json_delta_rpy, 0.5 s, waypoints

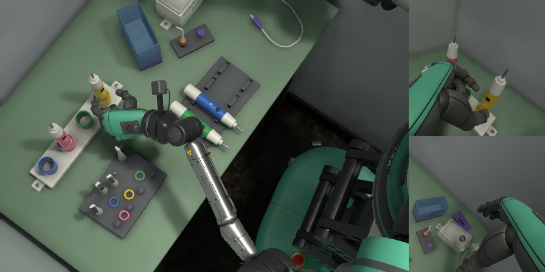R 574 -223 354, 0 0 -100, 100 0 0, 96, tips 15 -12 123, 21 106 124, 4 106 125, -13 107 122, -28 104 102. L 687 66 129, 63 -49 -60, -65 -76 -7, 22, tips 15 -21 124, 15 -72 125, 7 -44 67, -10 -41 59, -22 -40 53. Base. Camera 344 348 1309, 9 -24 -97, -91 -42 2

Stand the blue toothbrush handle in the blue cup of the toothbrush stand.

{"right": {"position": {"x": 0.4, "y": -0.2, "z": -0.3}}, "left": {"position": {"x": -40.2, "y": -21.2, "z": 25.7}, "rotation": {"roll": 21.4, "pitch": -1.6, "yaw": -22.7}, "grip": 0.24, "thumb": {"thumb_x": 0.1, "thumb_y": -0.3, "thumb_z": 0.0}, "index": {"index_x": 0.1, "index_y": -0.7, "index_z": 0.0}, "middle": {"middle_x": -0.2, "middle_y": 0.1, "middle_z": 6.6}, "ring": {"ring_x": 0.0, "ring_y": 0.8, "ring_z": 5.3}, "little": {"little_x": 0.4, "little_y": 0.6, "little_z": 5.4}}, "base": {"forward": 0.1, "left": 0.0, "turn_left": 0.0}}
